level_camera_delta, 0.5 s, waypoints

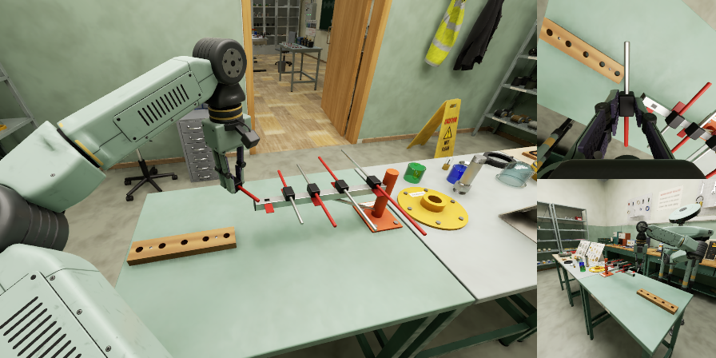R -80 309 426, 1 100 -1, 73 0 69, 23. Base. Camera 1295, 0 58 81, 100 0 0

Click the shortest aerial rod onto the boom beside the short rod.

R574518515501562500477 B500500500
